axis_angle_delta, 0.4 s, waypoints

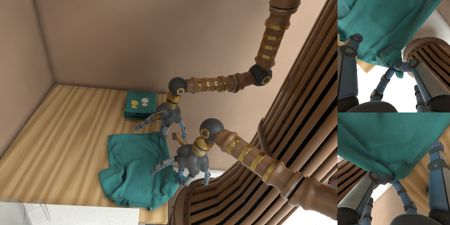R 439 -91 46, 13 5 -99, 13 -99 -3, 1, tips 0 -12 175, 129 0 171, 0 9 174, -116 0 177. L 332 165 68, 22 3 -97, 13 -99 0, 2, tips 0 12 175, 116 0 177, 0 -10 173, -115 0 177. Camera 410 694 827, 1 -77 -63, -99 -11 12

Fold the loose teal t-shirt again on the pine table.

right position: 1.0 0.2 0.4; rotation: -0.02 1.00 -0.01 2.3; gripper: 0.1; thumb: 0.0 0.7 -0.4; index: 0.0 0.0 0.0; middle: 0.0 -0.8 -0.5; ring: 0.0 0.0 0.0
left position: 2.2 0.5 1.5; rotation: -0.07 0.99 0.10 3.3; gripper: 0.0; thumb: 0.0 -0.4 -0.3; index: 0.0 0.0 0.0; middle: 0.0 0.8 -0.5; ring: 0.0 0.0 0.0
